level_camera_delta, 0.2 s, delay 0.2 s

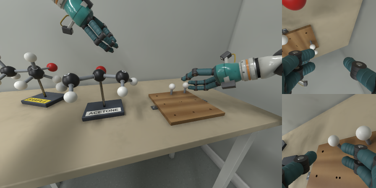R 185 122 393, -67 40 62, 71 57 41, 38, tips 0 -28 145, 12 27 147, -12 28 146. L -103 -15 420, 62 68 39, -13 -40 91, 44, tips 0 31 145, 12 -30 147, -12 -29 147. Base. Head 2 24. Camera 1031, 0 40 91, 100 0 0

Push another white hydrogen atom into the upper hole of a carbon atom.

R542521531550499458501t500500500i500500500m500500500 L500500501500500500501t500500500i500500500m500500500
